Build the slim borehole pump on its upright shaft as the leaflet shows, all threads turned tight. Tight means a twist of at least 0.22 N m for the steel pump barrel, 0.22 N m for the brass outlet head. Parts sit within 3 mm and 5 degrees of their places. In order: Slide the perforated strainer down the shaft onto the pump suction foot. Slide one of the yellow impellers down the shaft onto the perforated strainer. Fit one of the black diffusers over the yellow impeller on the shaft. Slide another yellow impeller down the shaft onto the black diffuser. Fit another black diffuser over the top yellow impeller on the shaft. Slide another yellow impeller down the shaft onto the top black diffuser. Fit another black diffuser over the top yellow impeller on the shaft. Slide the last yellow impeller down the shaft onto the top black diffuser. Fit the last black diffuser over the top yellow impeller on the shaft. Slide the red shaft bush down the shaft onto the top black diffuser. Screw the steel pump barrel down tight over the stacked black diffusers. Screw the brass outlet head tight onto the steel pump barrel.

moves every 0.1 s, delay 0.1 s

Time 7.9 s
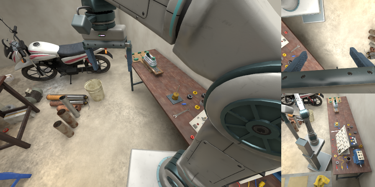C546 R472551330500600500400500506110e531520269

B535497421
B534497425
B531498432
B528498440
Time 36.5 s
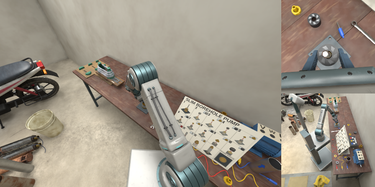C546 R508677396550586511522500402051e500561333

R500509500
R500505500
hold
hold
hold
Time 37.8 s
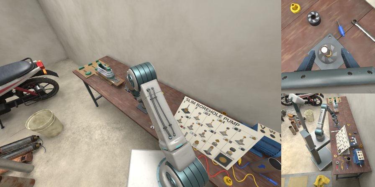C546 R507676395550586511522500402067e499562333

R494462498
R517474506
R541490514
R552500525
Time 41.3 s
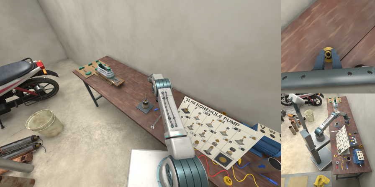C546 R552694438551586509518500402016e527599357

R498474498
R490463490
R480463479
R471464472
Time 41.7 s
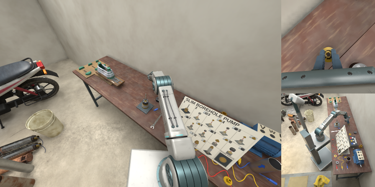C546 R551686437551586509518500402016e526591355

R468467468499501500500
R467468467
R467467467
R466466467500501500500
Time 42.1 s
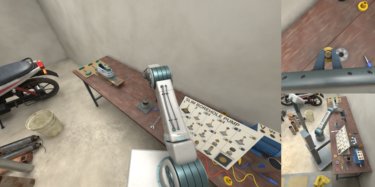C546 R539671425551586509517500402016e519572346

R466467468500502500500
R466468467
R466469467e484472472
R467468467499501500500
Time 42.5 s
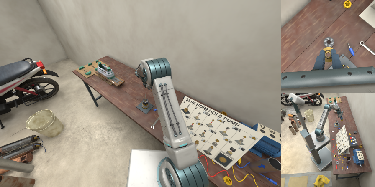C546 R525658411551586509516501401016e512557335

R469469469
R473475474
R478485478
R487500487
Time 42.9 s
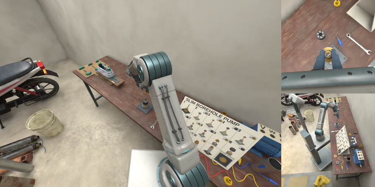C546 R512645399551586508515500401016e508547324

R495512495
R500512501
hold
hold
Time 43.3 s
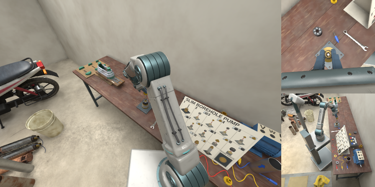C546 R508648395551586507515500401016e506547323

hold
R501504500
R500508500
R500510500
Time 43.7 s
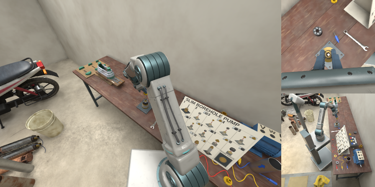C546 R508648395551586508515500401016e506547324

R500511500
R501514500
R501520500
R500528500
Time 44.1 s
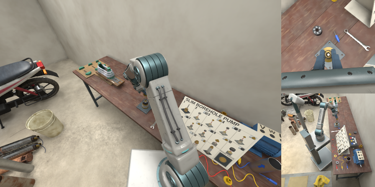C546 R508652396551586508515500401016e505549325

R500534500
R501537500
R501537500
R500534500
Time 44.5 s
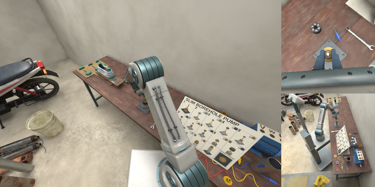C546 R508661396551585508515500401016e503554329

R500530500
R500525500
R501520500
R501515500
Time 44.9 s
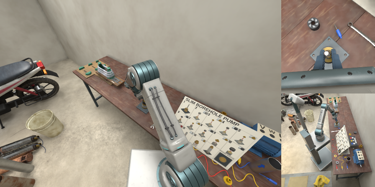C546 R508671396551585508515500401016e501559333

R500515500500500501500
hold
R500514500
R501508500
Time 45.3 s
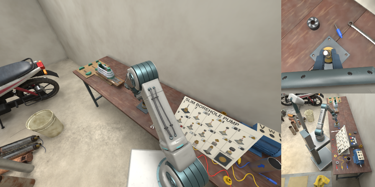C546 R508672396552585508514501401016e500560333

R501503500
R501502500
hold
hold
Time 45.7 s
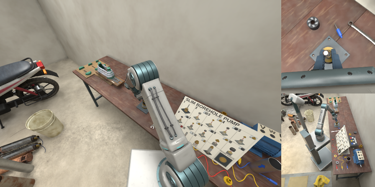C546 R508672396551585508515501401016e500560332

R501501500
R500500500500500501515
hold
hold
hold
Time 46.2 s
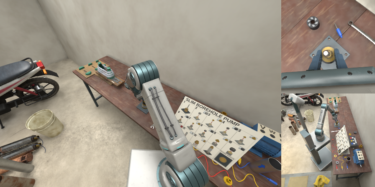C546 R508672395551586508515501401031e501559332

R499498500
R494489499
R487476498
R482462497
R484455497
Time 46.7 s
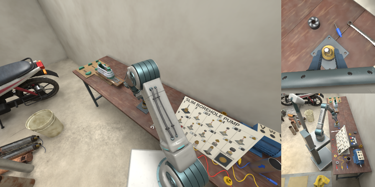C546 R506667395551586508515501401031e501557330

R506457501
R532467505
R551486508
R555503510499501500500
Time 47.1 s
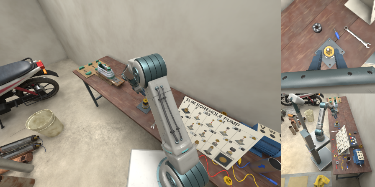C546 R508651395550586508515501401031e506549325

R555514511
R555519511500502500539
R555519511
R555518512500501499500
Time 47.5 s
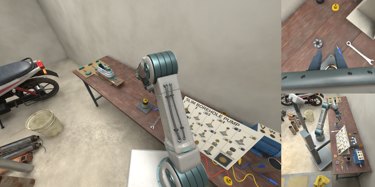C546 R530654400551586507513500401045e515549328

R554517513500501500500
R555516513500501500500
R556516512
R555516512500501500500
